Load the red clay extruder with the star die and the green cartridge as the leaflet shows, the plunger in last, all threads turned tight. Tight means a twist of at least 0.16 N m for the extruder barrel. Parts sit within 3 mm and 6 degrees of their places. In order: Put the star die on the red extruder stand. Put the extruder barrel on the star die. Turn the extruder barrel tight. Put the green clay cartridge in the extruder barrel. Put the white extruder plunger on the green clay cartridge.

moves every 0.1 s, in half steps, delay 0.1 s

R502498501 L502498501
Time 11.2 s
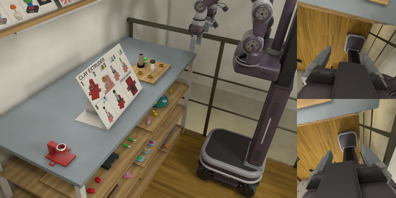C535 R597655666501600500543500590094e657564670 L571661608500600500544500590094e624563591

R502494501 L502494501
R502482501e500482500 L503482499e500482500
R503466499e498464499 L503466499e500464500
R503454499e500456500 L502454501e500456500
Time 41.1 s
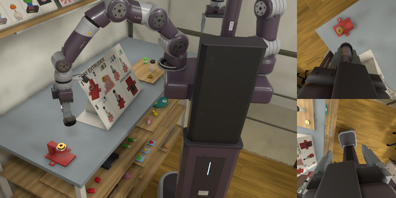C535 R587634596500600499600500496094e615542544 L421680469492600497457499590032e473579496

L451552430494488510500
L462544445494490508500
L474532463495494507500
L486516481498496506500
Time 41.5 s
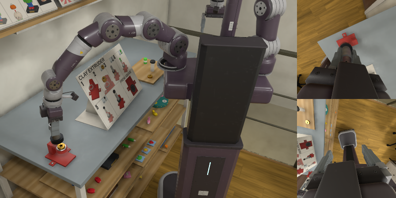C535 R587634596500600499600500496094e615542544 L412690457488599493450500587032e468593490

L496504494
hold
hold
hold
hold
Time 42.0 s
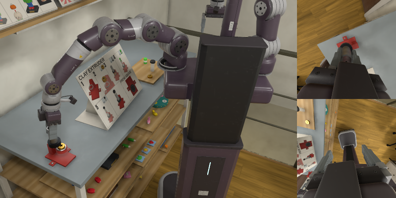C535 R587634596500600499600500496094e615542544 L411691456486599493450499586032e468594489

hold
L502496505
hold
hold
hold
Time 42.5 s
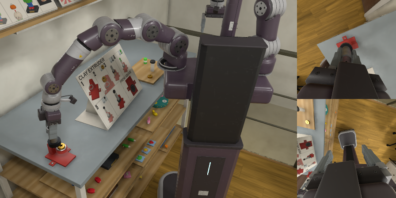C535 R587634596500600499600500496094e615542544 L411691457486599493450499586032e468594489

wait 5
L510500506
L520504510497500501500
L526508511497500503500
L526510511
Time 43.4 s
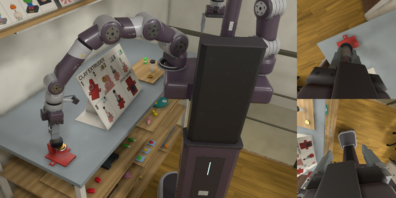C535 R587634596500600499600500496094e615542544 L414693458485598491450500586032e469592490

L520512508
L509514504
L503514503
L501512503
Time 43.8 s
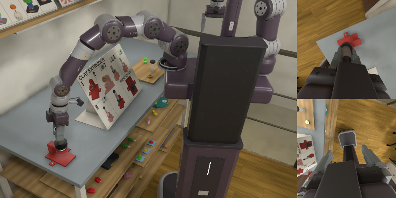C535 R587634596500600499600500496094e615542544 L416696459485599491450500586032e469593490

L502510501
L502506501
hold
L504500502
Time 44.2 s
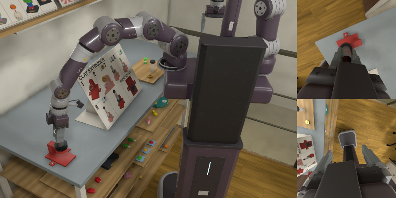C535 R587634596500600499600500496094e615542544 L416698459485598491450500586032e468594490

hold
hold
L502498501
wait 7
L502498501500500500520
hold
hold
hold
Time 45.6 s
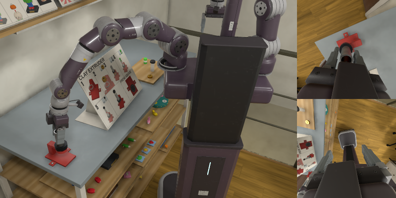C535 R587634596500600499600500496094e615542544 L416698459485599491450500586052e468594490

L504498502501500498500
L506500502504500491500
L507500505509500484500
L508502506512500481500
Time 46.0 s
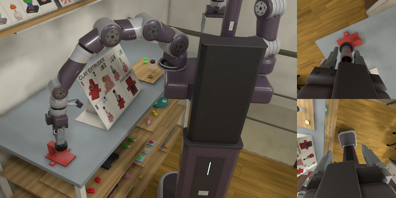C535 R587634596500600499600500496094e615542544 L417699460494600496450500586052e467597489

L507500503511490483500
L504500502506454492500
L502498501501418498500
L504498502502404501500
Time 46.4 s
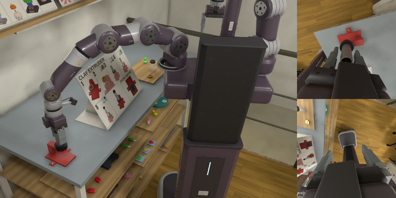C535 R587634596500600499600500496094e615542544 L417699460500600499424500564052e466601488

L504498502502402501500
L502498501500402500500
L501498503499402502500
L501498503499402502500
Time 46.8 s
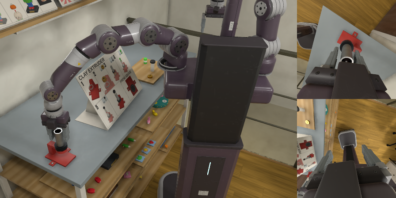C535 R587634596500600499600500496094e615542544 L417699460500600499400500494052e466601488

L502496501502402501500
L502496501502402501500
L502498501500404500500
L502498501500402500500
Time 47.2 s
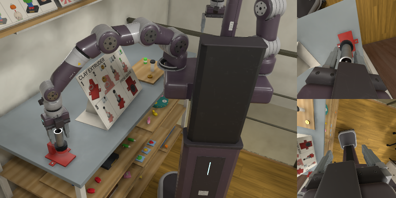C535 R587634596500600499600500496094e615542544 L417699459500600500432500427052e466601488

L501498503499402502500
L503498503499402502500
L504498502500408500500
L502496501500424500500
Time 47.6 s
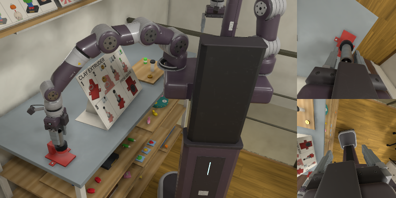C535 R587634596500600499600500496094e615542544 L418699460500600500500500400052e466601488

L502498501500444500500
L502498501500470500500
L502498501500490500500
hold
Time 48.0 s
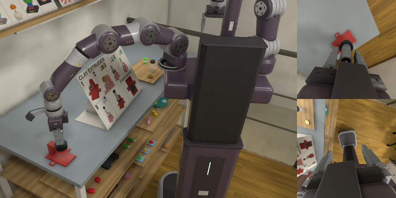C535 R587634596500600499600500496094e615542544 L417699460500600500527500404052e466601488

hold
L501498503499502502471
L501498503499504502500
L501496503500506500500
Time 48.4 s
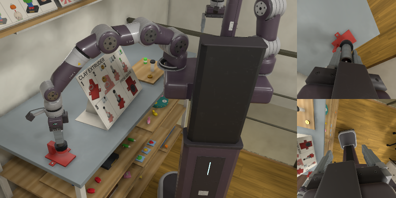C535 R587634596500600499600500496094e615542544 L417699460500600499526500403033e466601488

hold
L501496503500510500500
L501496503500546500500
L501496503500586500500
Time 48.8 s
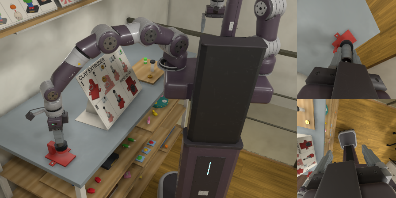C535 R587634596500600499600500496094e615542544 L417699460500600500508500400032e466601488

L501496503500602500500
L501496503498606499500
L501496503498606499500
L501496503498606499500
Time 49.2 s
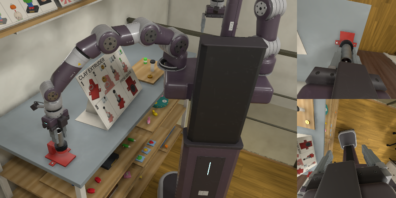C535 R587634596500600499600500496094e615542544 L417699460500600500434500425032e466601488

L501496503498604499500
L501496503498604499500
L501496503497606501500
L501496503497606501500
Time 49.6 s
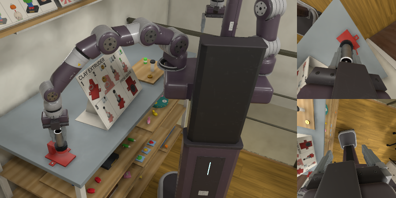C535 R587634596500600499600500496094e615542544 L417699460500600501400500497032e466601488

L501496503497606501500
L501496503497604501500
L501496503497606501500
L501496503497606501500
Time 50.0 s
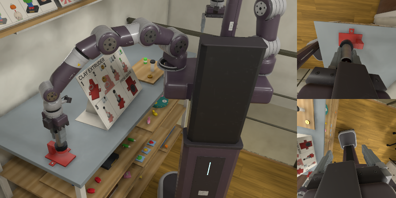C535 R587634596500600499600500496094e615542544 L417699460501600501429500571032e466602488

L501496503497606501500
L501496503497604501500
L501496503499604502500
L501496503499606502500
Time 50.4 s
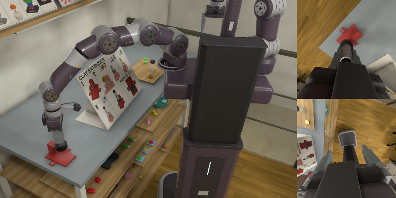C535 R587634596500600499600500496094e615542544 L417699460501600500503500600032e466602488

L501496503499606502500
L501496503499604502500
L501496503499604502500
L501496503499606502500
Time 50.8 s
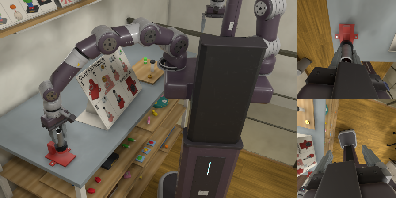C535 R587634596500600499600500496094e615542544 L417699460501600500575499566032e466602488

L501496503499606502500
L501496503499604502500
L502496501499606502500
L502496501499606502500
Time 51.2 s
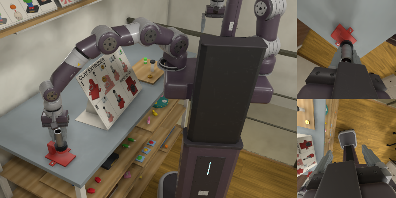C535 R587634596500600499600500496094e615542544 L417699460501600500599499489032e466602488

L501496503499604502500
L501496503499596502500
L501496503499560502500
hold
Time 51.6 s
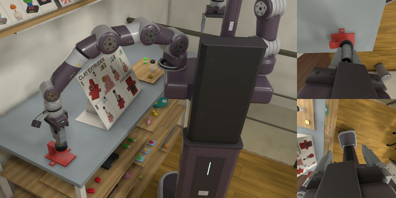C535 R587634596500600499600500496094e615542544 L417699460500600500572500430032e466601488

L501496503500502500500
hold
hold
L501496503499496502512
L501496503499486502500
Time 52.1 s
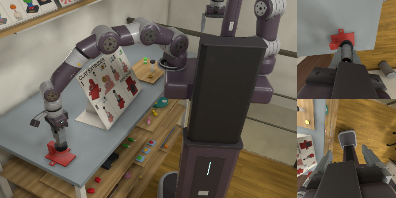C535 R587634596500600499600500496094e615542544 L417699460500600499573500432045e466601488

L501496503500452500500
L504498502502416501500
L502498501502402501500
L502498501500400500500
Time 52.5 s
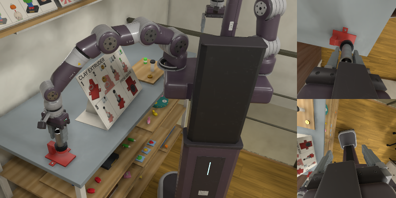C535 R587634596500600499600500496094e615542544 L417699460500600500598500478044e466601488

L502498501500400500500
L504498502500400500500
L504498502500400500500
L501498503502398501500
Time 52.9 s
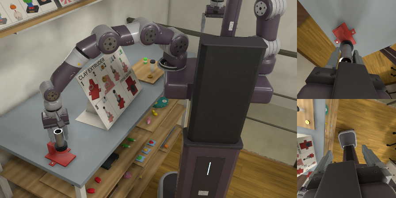C535 R587634596500600499600500496094e615542544 L417699460500600499585500553044e466601488

L502498501502398501500
L502498501500398500500
L502498501500400500500
L501498503500398500500
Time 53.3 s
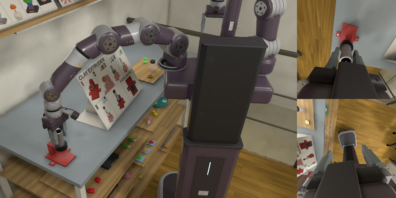C535 R587634596500600499600500496094e615542544 L417699460500600500522500597044e466602488

L504498502500398500500
L504498502499400502500
L502496501501400503500
L502496501502400501500
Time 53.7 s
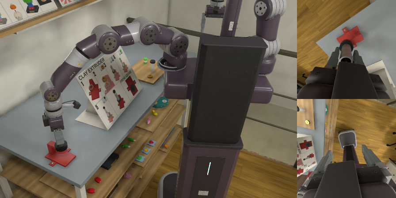C535 R587634596500600499600500496094e615542544 L417699460500600499447500585044e466601488

L502498501502398501500
L501498503500398500500
L501498503500400500500
L502498501502400501500
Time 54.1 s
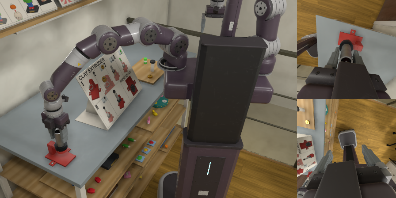C535 R587634596500600499600500496094e615542544 L417699460500600499402500522044e466602489

L504498502501400503500
L504496502499398502500
L502496501500400500500
L501498503500400500500
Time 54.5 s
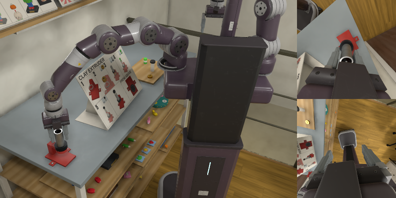C535 R587634596500600499600500496094e615542544 L417699460500600500415500447044e466601488

L501498503500398500500
L502498501502398501500
L502498501501400503500
L502498501499402502500
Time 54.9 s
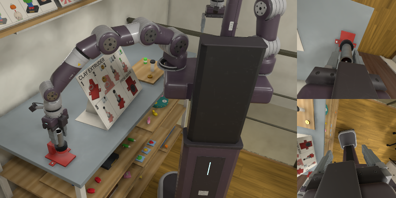C535 R587634596500600499600500496094e615542544 L417699460500600500478500402044e466602488

L502496501500418500500
L502496501500438500478
L502498501500470500500
L503498503500504500500
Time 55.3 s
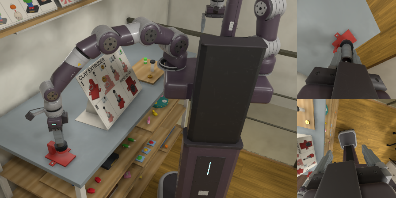C535 R587634596500600499600500496094e615542544 L417699460500600500524500403032e466602488

L503498503500550500500
L503498503500588500500
L503498503498604499500
L503498503498604499500
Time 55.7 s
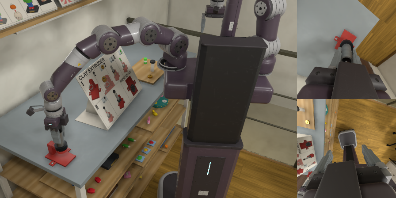C535 R587634596500600499600500496094e615542544 L417699460500600500468500405032e466601488

L502498501498606499500
L502498501498606499500
L502498501497606501500
L502498501497604501500
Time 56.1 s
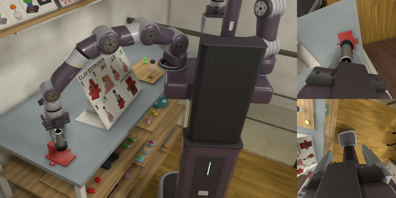C535 R587634596500600499600500496094e615542544 L417699460500600501409500458032e466602488

L502498501497606501500
L502498501497606501500
L501498503497604501500
L501498503497604501500
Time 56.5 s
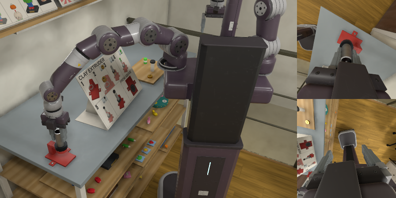C535 R587634596500600499600500496094e615542544 L417699460500600501408500538032e466602488

L501498503497604501500
L501498503497606501500
L501498503497606501500
L501498503499606502500
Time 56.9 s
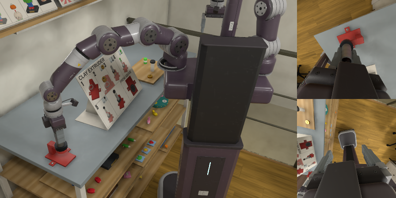C535 R587634596500600499600500496094e615542544 L417699460501600500464500593032e466602488

L501498503499606502500
L501498503499606502500
L501498503499604502500
L501498503499606502500
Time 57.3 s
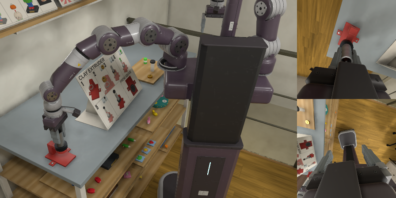C535 R587634596500600499600500496094e615542544 L417699460501600500543500590032e466602488

L501498503499606502500
L501498503499604502500
L501498503499606502500
L501498503499604502500
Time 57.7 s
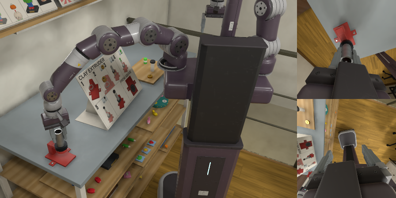C535 R587634596500600499600500496094e615542544 L417699460501600500595500530032e466602488

L501498503499606502500
L501498503499606502500
L501498503499606502500
L501498503499598502500
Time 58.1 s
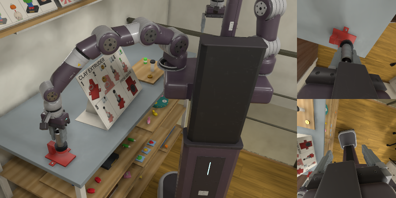C535 R587634596500600499600500496094e615542544 L417699460500600500587500450032e466602488

L501498503499558502500
L501498503499518502500
hold
hold
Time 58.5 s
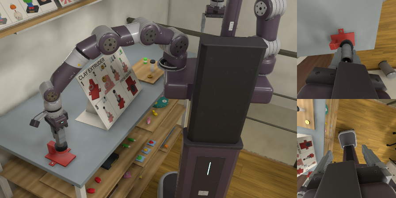C535 R587634596500600499600500496094e615542544 L417699460500600500571500429032e466602488

L501498503499496502512
L501498503499486502500
L501498503499450502500
L502498501500416500500
L502498501502402501500
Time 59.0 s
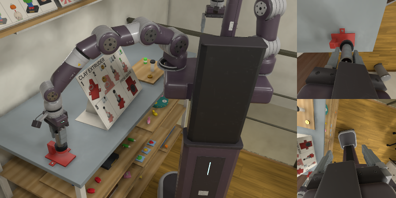C535 R587634596500600499600500496094e615542544 L417700460500600499587500450044e466602489

L502496501501398503500
L502496501500398500500
L504498502500398500500
L504498502500398500500
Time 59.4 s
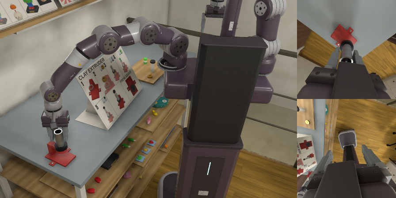C535 R587634596500600499600500496094e615542544 L417700460500600500596500527044e466602488

L502498501500400500500
L501498503500400500500
L501498503502398501500
L502496501502400501500
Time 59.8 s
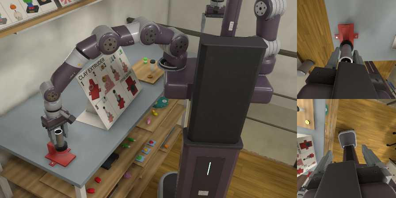C535 R587634596500600499600500496094e615542544 L417700460500600499549500587044e466602489

L502496501500400500500
L502498501500400500500
L502498501499398502500
L502498501499398502500
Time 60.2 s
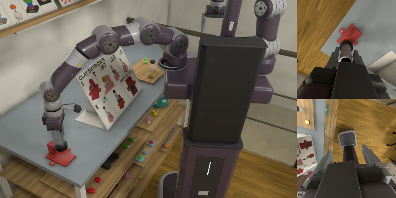C535 R587634596500600499600500496094e615542544 L417700460500600499473501596044e466602489

L503498503502400501500
L504498502502400501500
L502498501502398501500
L502498501500400500500
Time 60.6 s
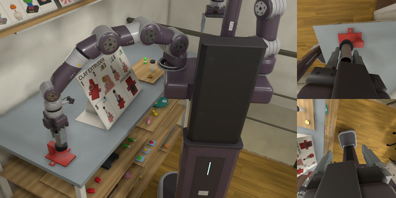C535 R587634596500600499600500496094e615542544 L417700460500600500413500549044e466602488

L502496501500398500500
L501496503499398502500
L502498501499400502500
L502498501502400501500
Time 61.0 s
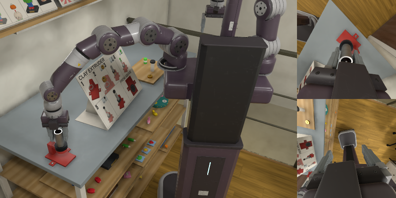C535 R587634596500600499600500496094e615542544 L417699460500600499404500473044e466602489

L502498501502400501500
L502498501499398502500
L503498503499400502500
L503496503500400500500
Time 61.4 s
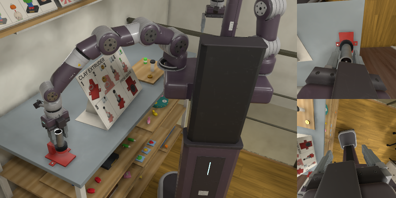C535 R587634596500600499600500496094e615542544 L417700460500600500451499413044e466602489

L502498501500402500500
L502498501500416500500
L502498501500438500478
L502498501499470502500
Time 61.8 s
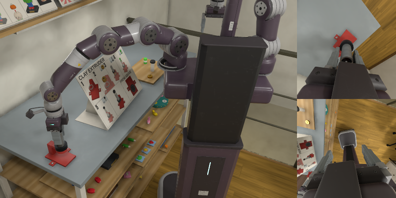C535 R587634596500600499600500496094e615542544 L417700460500600500517500401043e466602488

L501498503499504502500
L501498503500550500500
L501498503500588500500
L501498503500604500500
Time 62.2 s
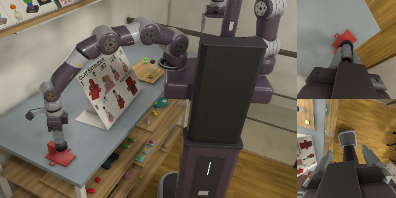C535 R587634596500600499600500496094e615542544 L417700460500600500499500400032e466602488

L501498503500604500500
L501498503498606499500
L501498503498606499500
L501498503498606499500
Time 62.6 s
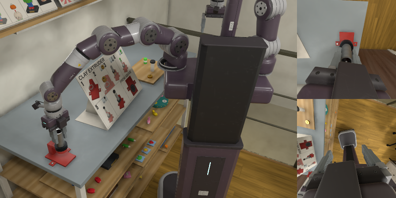C535 R587634596500600499600500496094e615542544 L417700460500600500427500432032e466602488

L502498501497606501500
L502498501497606501500
L501498503497606501500
L501498503497604501500
